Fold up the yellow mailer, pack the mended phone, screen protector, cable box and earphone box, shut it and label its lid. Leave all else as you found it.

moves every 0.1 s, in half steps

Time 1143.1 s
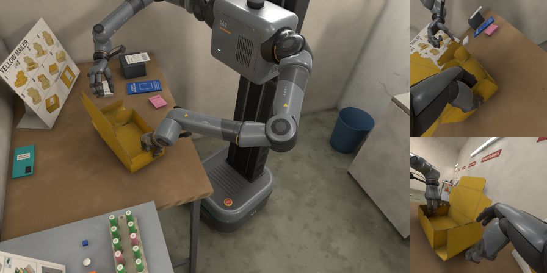C547 R407699499524583450473456414072t517502623i528590625m506591625r487540567e454633602 L463723437492599491561498420004t517458622i525437623m506438622r486456557e564656403

hold
R496504499 L500520500503498497500
R499504497500500500500
hold
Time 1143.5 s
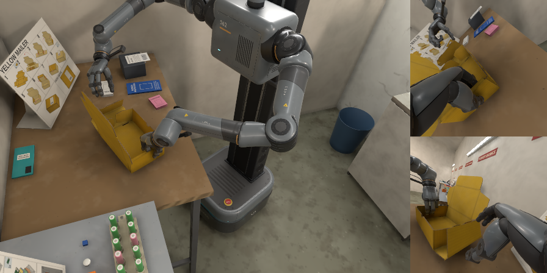C547 R407700500525582448469456416072t517502623i528590625m506591625r487540567e455634603 L463723437492599491561498421004t517458622i525437623m506438622r486456557e564656403

R499502496500496500500t500504500i500497500m500497500
R511496487505484510500t500509500i499492500m500492500e497502497 L499520502501498496500
R524492479512472521500t500513500i499488500m500488500e496506494 L499520502498498493500
R532488473514464526500t500512500i499488500m500488500e492504491 L499520502498498493500
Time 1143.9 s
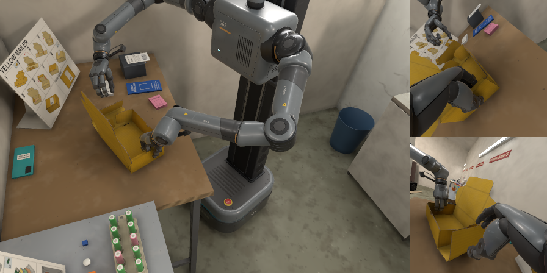C547 R411698498523587457487459410052t517513623i527581625m506581625r487540567e454635602 L462723437494599489561495421004t517458622i525437623m506438622r486456557e563655403

R532488473514464528500t500511500i499488500m500488500e489496488 L499520502498498493500
R532488473514464528500t500509500i500495500m500495500 L499520502498500493500
R534490474514464526500t500502500i500495500m500495500 L499520502498500493500
R533492471514464526500t500502500m500497500 L499520502500498494500
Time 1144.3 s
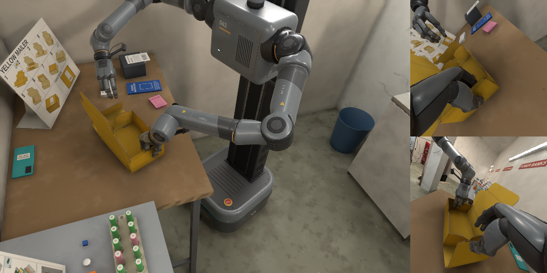C547 R418696493514595472520469407034t517521624i526572625m506572625r487540567e451634599 L462723437497599486560491421004t517458622i525437623m506438622r486456557e561655404

R532496469512464527500i500498500m500499500
R531502466512464527500t501508499i500496499m500496499r500500498
R527506465514464526500t500501500i500499500m500499500r500500501
R524512462514464526500t500505499i500497499m500496499r500500499
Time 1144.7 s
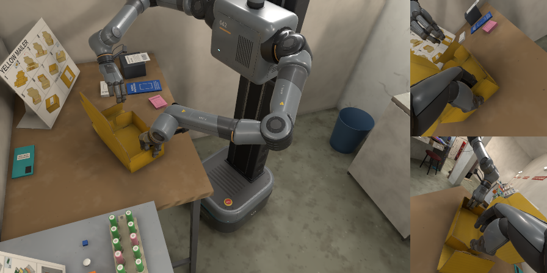C547 R425696486500599483550486414027t517525623i526569624m506569624r487540566e447636593 L462723437497599485561490421004t517458622i525437623m506438622r486456557e561655404

R521518463513466525500t500498500i500501500m500501500r500500501
R517536468510472520500
R513552475508478515500
R507554485504488508500
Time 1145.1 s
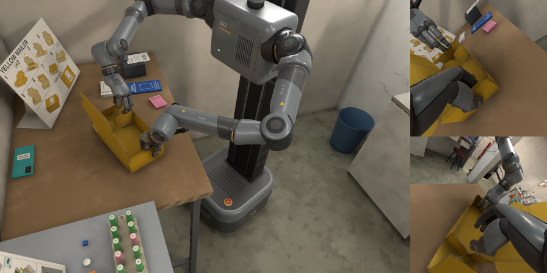C547 R428704480489599489567500425029t517524623i526569624m506570624r487540567e443643584 L462723437497599485561490421004t517458622i525437623m506438622r486456557e561655404

R499546497
R482534515
R472522526e504492512
R478528520
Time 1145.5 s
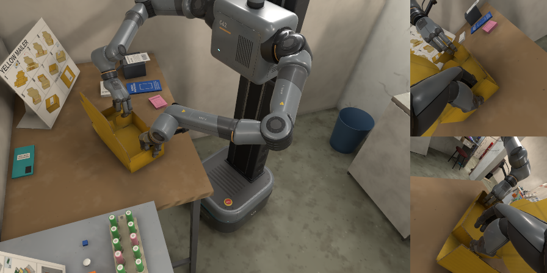C547 R426710483488599489567500426029t517524623i526569624m506570624r487540567e444645585 L462723437497599485561490421004t517458622i525437623m506438622r486456557e561655404

R489542507
R496554499
R497554497t500501500i500499500m500498500
R499534497t500504500i500497500m500496500
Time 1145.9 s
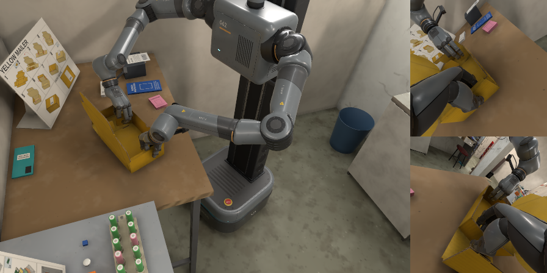C547 R425721484489599489567500426028t517524623i526569624m506569624r487540567e444650583 L462723438497599485561490421004t517458622i525437623m506438622r486456557e561654404

Ri500496500
R498502499i500496500m500496500
Rt500503500i500496500m500496500
Ri500496500m500496500
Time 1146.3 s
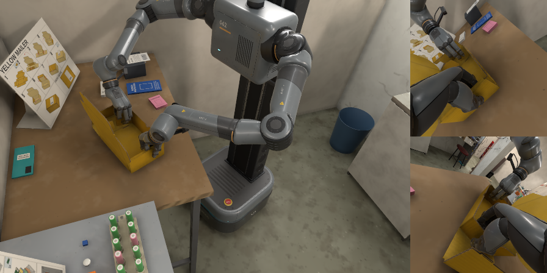C547 R425722484488599489567500426020t517528623i525565624m506565624r487540567e444650583 L462723437497599485561490421004t517458622i525437623m506438622r486456557e561654404

Rt500503500i500496500m500496500
Rt499503500i500496500m500496500
Ri500496500m500496500
Rt500503500i500496500m500496500
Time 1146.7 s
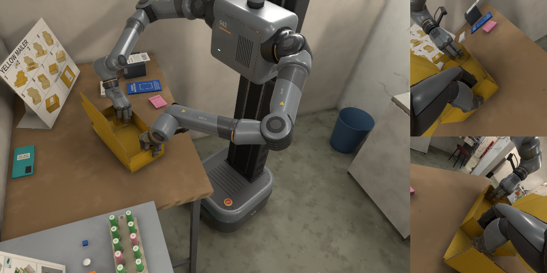C547 R425722484488599489567500425011t517532623i525559624m506559624r487540567e444650583 L462723438497599485561490421004t517458622i525437623m506438622r486456557e561654404

Rt500503500i500496500m500496500
Rt500503500i500496500m500496500
Rt500503500i500496500m500495500
Rt500503500i500495500m500495500
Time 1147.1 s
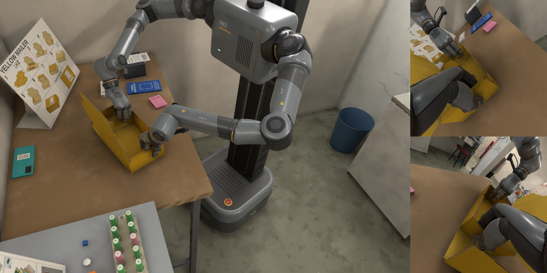C547 R425721484488599489567500425003t517535623i524555625m506553624r487540567e444650583 L462723438497599485561490421004t517458622i525437623m506438622r486456557e561654404

Rt500501500i500500499
Rt501510497i500495498m500497498r500500499
Rt502521492i499490495m500493495r500500497
Rt504528487i499485493m500489492
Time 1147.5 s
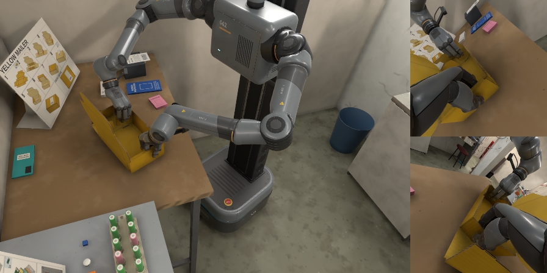C547 R425721484488599489567500425000t517538623i524554624m506551623r487540565e444650583 L462723437497599485561490421004t517458622i525437623m506438622r486456557e561654404

Ri499484493m500489493r500500497
R496504492503500497500i499484493r500500497
R498506487509500492500m500489494r500500497
R497508484510500489500r500500497
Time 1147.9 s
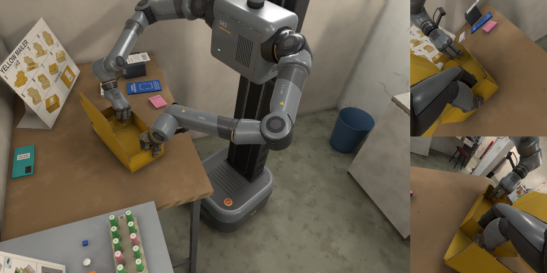C547 R425722483492599493567500425000t517538622i524553624m506551623r487540561e444651581 L462723438497599485561490421004t517458622i525437623m506438622r486456557e561655404

R497508484510500489500r500500497
R496512488510500491500
R495514490507500492500i499487494m500488493r500501498
R496516492504500495500
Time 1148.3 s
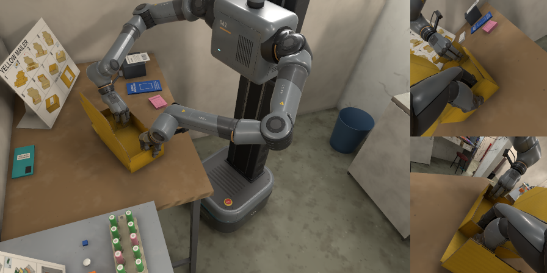C547 R425723481499600499567500426000t516538622i524552623m506551623r487541558e442654575 L462723438497599485561490421004t517458622i525436623m506438622r486456557e560654404

R497518497
Rr500501499
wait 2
R496514499t502514495i499494498m500494497
R496508499t500500501i500500501m500499500
Rt500499500i500501500m500501500
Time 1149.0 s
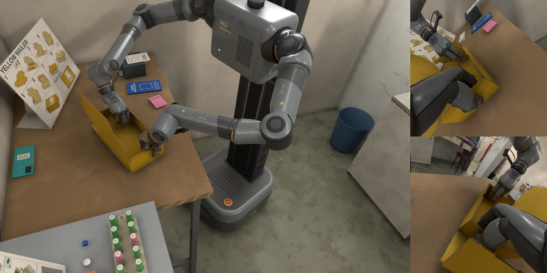C547 R425723481498600499567500426000t516537622i524552624m506552623r487542557e442654575 L462723438497599485561490421004t517458622i525436623m506438622r486456557e560655404

Rt500499500i500502500m500502500
Rt500499499i500503500m500502500
Rt500498500i500503500m500503500
Rt501491500i501510500m500511501r500499504
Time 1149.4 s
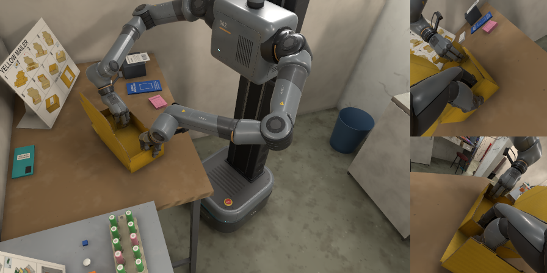C547 R425724481499600499567500426004t516534623i524555624m506554623r487542557e442654575 L462723438497599485561490421004t517458622i525436623m506438622r486456557e561655404

Rt501488500i501514500m500515501r500499505
Rt501490501r500499505
Ri501507501r500499505 L503520499
Rm500503500r500499505
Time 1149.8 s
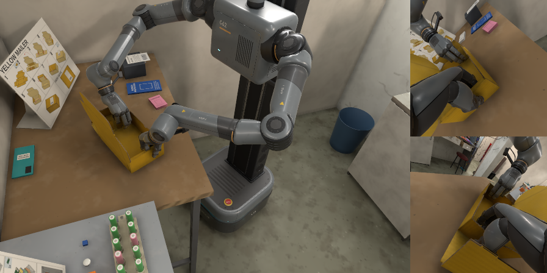C547 R425724481499600499567500426029t517523624i525569624m506569624r487540563e442654575 L462723437497599486561490421004t517458622i525436623m506438622r486456557e561655404

R497500497t500499500
R494488494496500505500
R489476490490500511500t500501500
R481478487487500514500
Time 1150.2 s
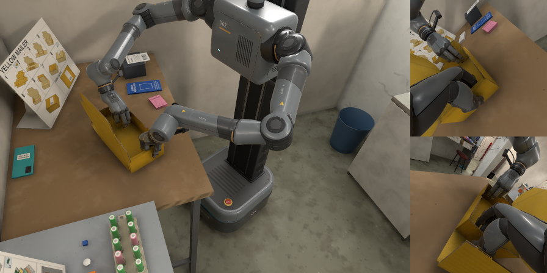C547 R424721480495600496567500426031t517522624i526570625m506570624r487540567e442653576 L462723437497599486561490421004t517458622i525436623m506438622r486456557e561654404

R478486484487500514500
R475496481487500514500
R472504478487500514500
R470514477490500509500
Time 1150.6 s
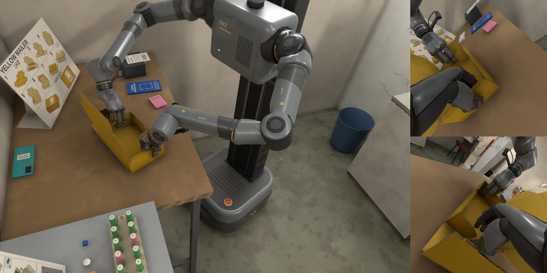C547 R418719476483598485567500426030t517523624i526570625m506570624r487540567e443653577 L462723438497599486561490421004t517458622i525436623m506438622r486456557e561655404

R470520477
R478516484
hold
hold
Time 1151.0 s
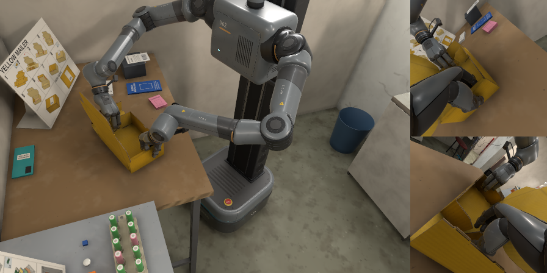C547 R414722473482597484567500426030t517523624i526570625m506570624r487540567e442656573 L462723438497599486561490421004t517458622i525436623m506438622r486456557e561654404

Rt500503500i500496500m500498501
Rt500506500i499494500m500496501
Ri499494500m500495500
Rt500505500i499493500m500494500
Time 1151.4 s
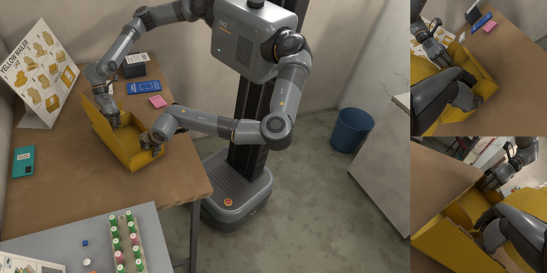C547 R414722473482597484567500426021t517528624i525564625m506567625r487540567e442655574 L462723438497599486561490421004t517458622i525436623m506438622r486456557e561654404

Rt500505500i499493500m500494500
Rt500505500i499493500m500494500
Rt500505500i499493500m500494500
Rt500505500i499493500m500494500
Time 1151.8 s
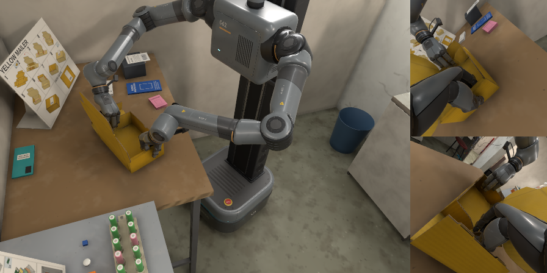C547 R414722473482597484567500426008t517534624i524556625m506559625r487540567e442655574 L462723438497599486561490421004t517458622i525436623m506438622r486456557e561655404

Rt500505500m500494500
Rt500505500i500497499m500494500
Rt500506498i500494498m500497498
Rt502517493i499489495m500493495r500501498
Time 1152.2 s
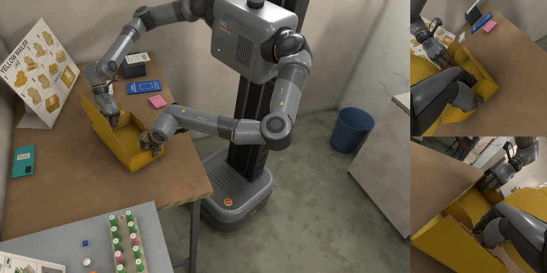C547 R414722473482597484567500426000t517537624i524552625m506554625r487540567e442655574 L462723438497599486561490421004t517458622i525436623m506438622r486456557e561655404

Rt503527487i499484493m500488492r500500497
Rt504530485i499483492m500487492r500500497
R499502497499500502500i499482492r500500497
R500506500496500507500t505528486r500500497e502494513
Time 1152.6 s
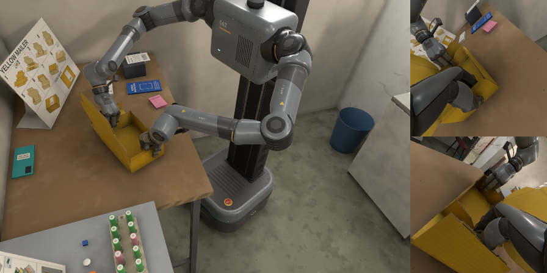C547 R414722473481597484567500426000t516539623i524552625m506553624r487540563e442655574 L462723437497599486561490421004t517458622i525436623m506438622r486456557e561655404

R503510503490500511500t505528487m500488493r500500497e505494523
R504516506487500513500r500500497
R504518506487500513500
R503518503493500508500r500501497
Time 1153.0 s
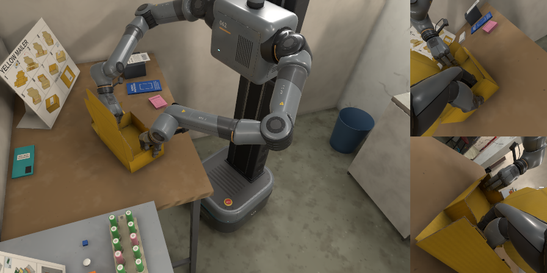C547 R415724473473593476567500426000t516539623i524551625m506553624r487540559e444655579 L462723438497599486561490421004t517458622i525436623m506438622r486456557e561655404

R500516500
R498516499
Rm500488494r500501499
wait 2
L503522499t503478490i500505499m500506498r500501499
L503524499t503480492i500504499m500505498
L503526499t502482493i500503499m500504499
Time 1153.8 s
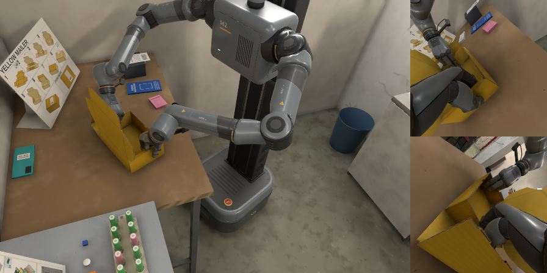C547 R415724473471592474567500425000t516538623i524551625m506553624r487542557e445655580 L462723438497599485561490421004t517458622i525436623m506438622r486456557e560655404

L503528499t502484493i500502499m500503499
Lt502484494i500501500m500502499
L503530497t502485494
hold
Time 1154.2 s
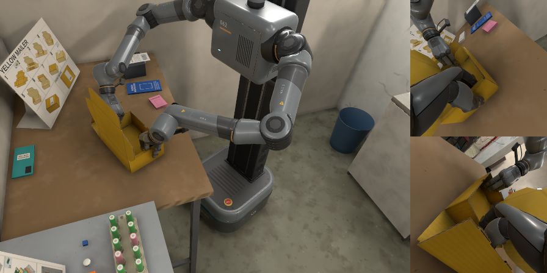C547 R415724473471592474567500425000t516538623i524551625m506553624r487542557e445655580 L462723438497599485561490421005t517459623i525436623m506438622r486456556e560655404

Lt502486495i500501500m500501500
hold
hold
Rt506529486m500489494r500501500 Lt501488496i500499500m500500501
Lt501490497i500498501m500499501
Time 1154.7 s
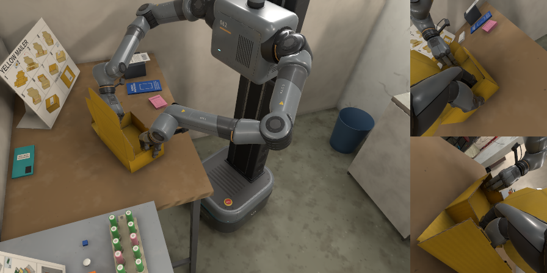C547 R415724473471592474567500426000t516538623i524551625m506553624r487542557e445655580 L462723438497599485560490421006t517459623i525436623m506438622r486457556e560655404

L505530497504498495500t501492497i500497500
L505530497502498494500i500498500m500499500
L505528497500498494500t501493498m500498500
Li500499500
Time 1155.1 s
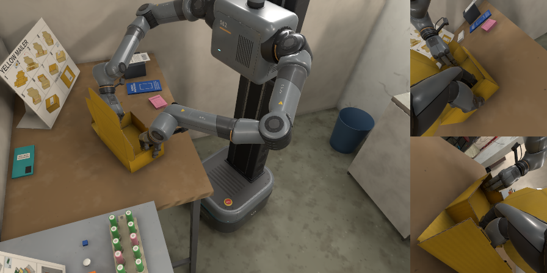C547 R415724473471592474567500426000t516538623i524551625m506553624r486543557e445655580 L462724438498599483560488421009t517460623i525433624m506436623r486457555e559655404

L505528497502498494500
Lt501493498r500500502
L506526496504498495500i500499501
hold
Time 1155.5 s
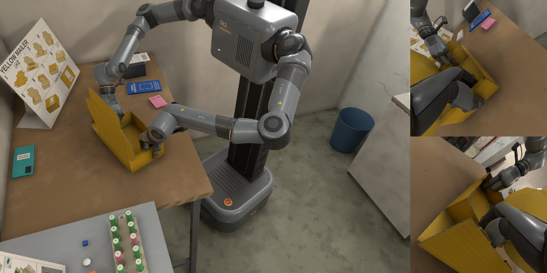C547 R415724473471592474567500426000t516538623i524551625m506553624r486543557e445655580 L462724438498598482560487421010t517461623i525433624m506435623r486457554e559655404

Lt500494498r500500503
hold
hold
hold
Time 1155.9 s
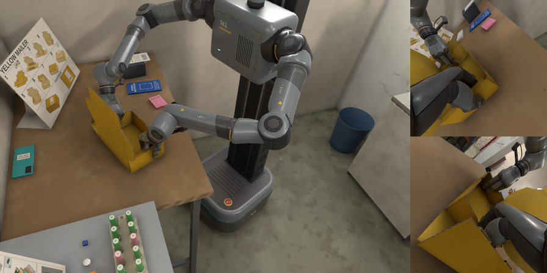C547 R415724473471592474567500426000t516538623i524551625m506553624r486543557e445655580 L462724438498598483560487421011t517461623i525432624m506435623r486457555e559655404

hold
hold
hold
Lr500501503
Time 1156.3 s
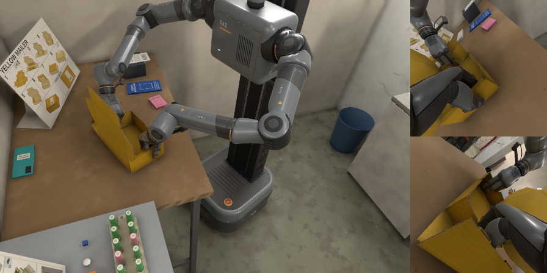C547 R415724473471592474567500426000t516538623i524551625m506553624r486543557e445655580 L462724438498598483561487421011t517461623i525432624m506435623r486457555e559655404

hold
hold
hold
hold
hold
Rt507529486i498481491
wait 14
Rm500490495
hold
hold
hold
hold
Lr500500502
Lt500499499i500499500m500498501r500500504
Lt500510500i500497500m500494501r500502508
Lt500517500i500496500m500492501r500502512
L506526496t500517500
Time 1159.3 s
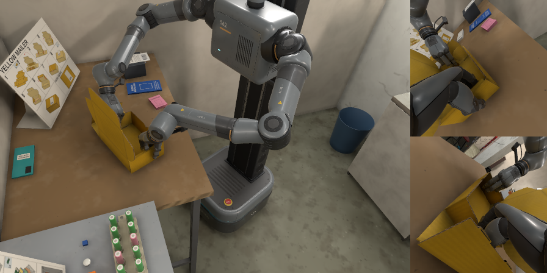C547 R415724473471592474567500426000t517538623i524551625m506553624r486543557e445655580 L462724438498598483561487421018t517466623i526430625m506431624r487458556e559655404

Lt500511500i500498500r500501511
Lr500500511
Lr500500511
Lr500499511
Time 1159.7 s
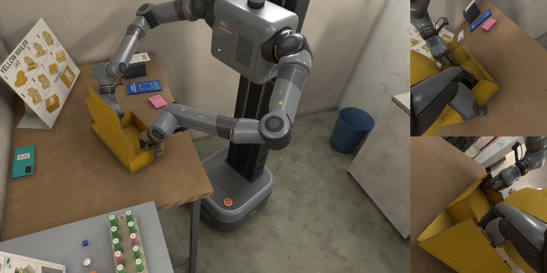C547 R415724473471592474567500426000t517538623i524551625m506553624r486543557e445655580 L462723438497598483561488422036t517480623i526427625m506427624r487461561e559655404

Lr500498510
Lr500498511
Lr500498511
Lr500497512
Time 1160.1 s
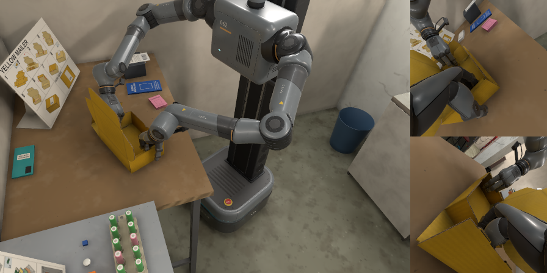C547 R416724473471592474567500426000t517538623i524551625m506553624r486543557e445655579 L462723438497598483561488422036t517480623i526427625m506427624r487461563e560655404

Lr500498511
Lr500498512
Lt500502500i500497500m500497500r500497512
L503522497t500503500r500497512
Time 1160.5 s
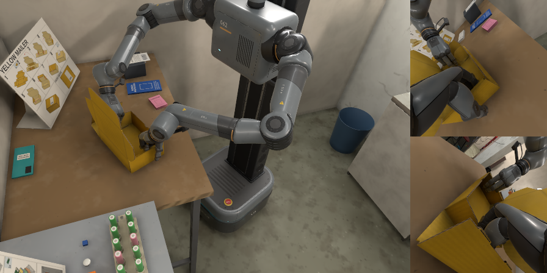C547 R416724473471592474567500426000t517538623i524551625m506553624r486543557e445656579 L462723438497598483561488422039t517481623i526426625m506425624r487461565e560655404

L503512497
L503500499t500504500i500497500m500497500r500497510
R497516501 L501486498504498493500t500502500i500498500m500498500
L496454501508486496500t500507500i501493500m500493500r500498506
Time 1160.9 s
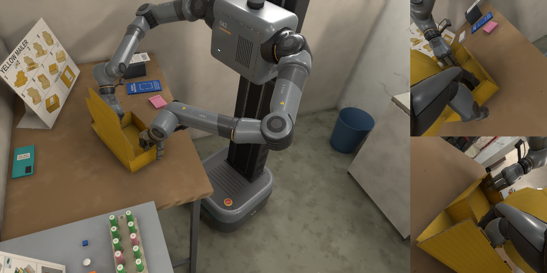C547 R415724473471592474567500426000t517538623i524551625m506553624r486543557e445655580 L463720438500599485563488423045t517484623i526422625m506422625r487458576e560653403

L490420503510472501500t500508500i501492500m500492500r500500499
L471422516512466502500m500494500r500502492e496476492
L447448533512466502500r500502491
L430490544511466504500r500501494
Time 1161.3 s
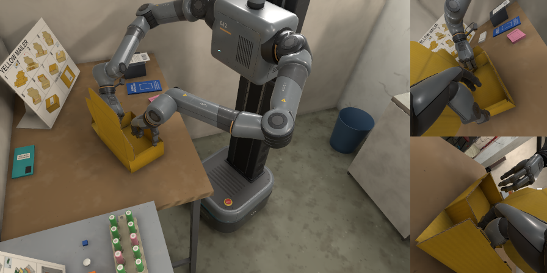C547 R416724473471592474567500425000t517538623i524551625m506552624r486543557e445656580 L455705443500600493580496440060t517492623i527415625m506415625r487460568e559650402

L430528544511464504500
L452566530511466504500r500500499
Rt506524489i499484493m500493496 L479590512509470505500
R500510500t502510497i499494498m500497499 L496594501505482504500
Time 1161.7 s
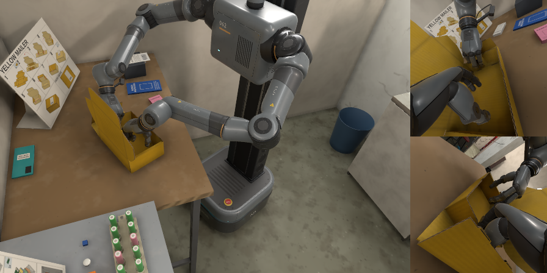C547 R415724473471592474567500426000t517538623i524551625m506553624r486543557e445655580 L447719449499600501592501461060t517492623i527415625m506415625r487460567e553660409

R499504502t500499500i500501500m500501500 L500586500
R497502501t500499500i500502500m500501500 L498566499
R499496502500500500500t500501500i500499500m500499500 L499546502
R509464505t500501500i500500499m500500499 L503526499
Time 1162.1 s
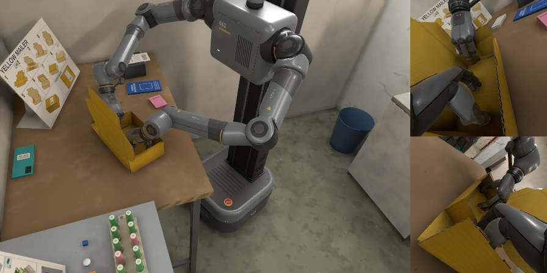C547 R415724474472592475567500426002t517536624i524553626m506554625r486543557e445655580 L446729449498600501592502462063t517495623i527415625m506415625r487460567e553666412

R516428508t500498499i500502499m500503499 Lt500496501
R515418507499506491500t501491499i501513499m500510499r500499504
R512428508498514482500t501485500i502516500m500515501r500499505 Lt501496501
R504442512494522473500t500483501i501515500m500517501r500499505 Lt501496501
